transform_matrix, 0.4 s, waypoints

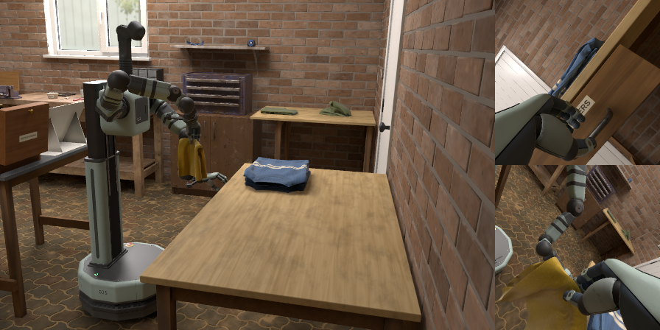R 471 -207 1005, 1 0 -100, 0 100 0, 0, tips 17 36 103, 18 49 106, 5 45 105, -11 42 103. L 562 -10 731, 72 0 -70, -70 1 -72, 25, tips 13 -20 105, 18 -58 105, 3 -58 105, -11 -58 102. Base. Camera 1154 -2104 1438, -21 94 -26, 97 22 2
right matrix: -1.000 0.001 0.007 0.471 0.001 1.000 0.004 -0.207 -0.007 0.004 -1.000 1.005; gripper: 0.000; thumb: 0.017 0.036 0.103; index: 0.018 0.049 0.106; middle: 0.005 0.045 0.105; ring: -0.011 0.042 0.103
left matrix: -0.010 -0.698 0.716 0.562 -1.000 0.010 -0.004 -0.010 -0.005 -0.716 -0.698 0.731; gripper: 0.025; thumb: 0.013 -0.020 0.105; index: 0.018 -0.058 0.105; middle: 0.003 -0.058 0.105; ring: -0.011 -0.058 0.102
base: 0.000 0.000 0.000

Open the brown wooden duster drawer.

right thumb: 0.017 0.064 0.087; index: 0.016 0.028 0.096; middle: 0.004 0.038 0.101; ring: -0.011 0.042 0.102
left matrix: -0.010 -0.699 0.715 0.585 -1.000 0.010 -0.004 -0.010 -0.004 -0.715 -0.699 0.706; index: 0.018 -0.059 0.105
